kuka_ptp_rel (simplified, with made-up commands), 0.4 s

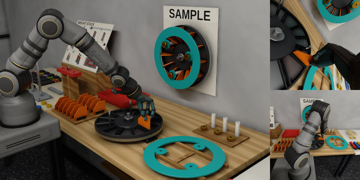R joints 52 33 19 109 20 4 -56, 481 -255 897, -3 -18 -98, 99 -10 -1, 0, tips 13 32 105, 17 43 106, 3 45 106. Torso joints 576. Base. Camera -351 -1185 1430, 61 73 -31, 76 -65 -4

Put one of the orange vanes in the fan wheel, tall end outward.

PTP_REL {A1 -1.61, A2 1.28, A3 -1.25, A4 0.50, A5 -0.45, A6 -3.04, A7 -0.15}
GRIP(0.0)
